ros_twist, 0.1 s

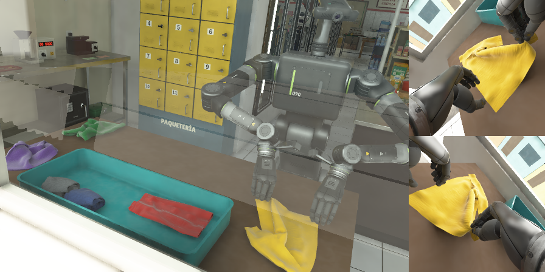R 517 9 861, 3 2 -100, 93 36 3, 0, tips 13 40 124, 22 47 125, 2 47 125, -13 47 122, -27 49 109. L 496 183 848, 3 0 -100, -98 17 -3, 39, tips 15 -20 124, 21 -74 125, 4 -74 125, -12 -75 122, -28 -77 109. Base. Camera 1489 221 1463, -83 -40 -38, -46 88 9

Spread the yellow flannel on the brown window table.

right_twist: {linear: {x: -0.012, y: -0.015, z: -0.008}, angular: {x: 0.00, y: -0.05, z: 0.05}}
right_gripper: {position: 0.000}
right_thumb: {thumb_x: 0.000, thumb_y: 0.000, thumb_z: 0.000}
right_index: {index_x: 0.000, index_y: 0.000, index_z: 0.000}
right_middle: {middle_x: 0.000, middle_y: 0.000, middle_z: 0.000}
right_ring: {ring_x: 0.000, ring_y: 0.000, ring_z: 0.000}
right_little: {little_x: 0.000, little_y: 0.000, little_z: 0.000}
left_twist: {linear: {x: -0.018, y: -0.034, z: -0.073}, angular: {x: -0.01, y: 0.06, z: 0.23}}
left_gripper: {position: 0.040}
left_thumb: {thumb_x: 0.000, thumb_y: 0.000, thumb_z: 0.000}
left_index: {index_x: 0.000, index_y: 0.000, index_z: 0.000}
left_middle: {middle_x: 0.000, middle_y: 0.000, middle_z: 0.000}
left_ring: {ring_x: 0.000, ring_y: 0.000, ring_z: 0.000}
left_little: {little_x: 0.000, little_y: 0.000, little_z: 0.000}
cmd_vel: {linear: {x: 0.000, y: 0.000}, angular: {z: 0.00}}
